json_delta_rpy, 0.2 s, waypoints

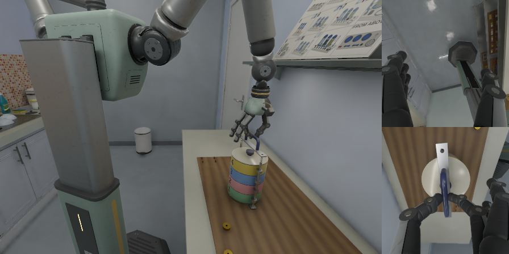R 153 -573 1115, 4 0 -100, -47 88 -2, 6, tips 0 -13 144, 23 78 145, 0 10 146, -23 78 145. L 430 361 1371, 0 0 -100, 0 -100 0, 126, tips 0 76 145, 23 -74 147, 0 -74 147, -23 -74 147. Base. Camera -500 -547 1367, 88 31 -35, 34 -94 2

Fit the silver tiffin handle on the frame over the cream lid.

{"right": {"position": {"x": 0.4, "y": 0.1, "z": -1.7}, "rotation": {"roll": 0.1, "pitch": 0.0, "yaw": -0.1}, "grip": 0.00, "thumb": {"thumb_x": 0.0, "thumb_y": 11.2, "thumb_z": -5.0}, "index": {"index_x": 0.0, "index_y": -0.3, "index_z": 0.1}, "middle": {"middle_x": 0.0, "middle_y": -18.5, "middle_z": -9.1}, "ring": {"ring_x": 0.0, "ring_y": 0.4, "ring_z": -0.4}}, "left": {"position": {"x": 0.1, "y": 0.3, "z": -0.1}, "rotation": {"roll": 0.0, "pitch": -0.1, "yaw": 0.0}}}
